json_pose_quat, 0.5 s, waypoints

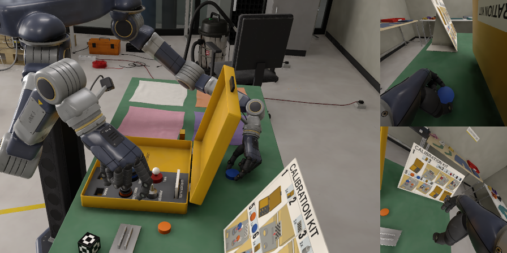R 481 -471 292, 0 0 -100, 100 0 0, 62, tips 15 8 125, 23 85 125, 6 85 125, -10 40 66, -22 39 60. L 586 39 15, -40 -41 -82, -71 70 0, 27, tips 15 -17 124, 15 -74 125, 6 -44 65, -9 -41 58, -21 -40 52. Base. Camera 801 -965 771, -31 81 -50, 92 39 6
{"right": {"position": [0.481, -0.471, 0.292], "rotation": [0.000, 0.707, 0.707, 0.000], "gripper": 0.062, "thumb": [0.015, 0.008, 0.125], "index": [0.023, 0.085, 0.125], "middle": [0.006, 0.085, 0.125], "ring": [-0.010, 0.040, 0.066], "little": [-0.022, 0.039, 0.060]}, "left": {"position": [0.586, 0.039, 0.015], "rotation": [0.275, 0.368, -0.880, 0.118], "gripper": 0.027, "thumb": [0.015, -0.017, 0.124], "index": [0.015, -0.074, 0.125], "middle": [0.006, -0.044, 0.065], "ring": [-0.009, -0.041, 0.058], "little": [-0.021, -0.040, 0.052]}, "base": [0.000, 0.000, 0.000]}

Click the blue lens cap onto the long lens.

{"right": {"thumb": [0.015, 0.009, 0.125]}, "left": {"position": [0.583, 0.074, 0.048], "gripper": 0.012, "thumb": [0.016, -0.035, 0.121], "index": [0.017, -0.056, 0.121], "middle": [0.006, -0.045, 0.063], "ring": [-0.010, -0.042, 0.056], "little": [-0.021, -0.041, 0.051]}}
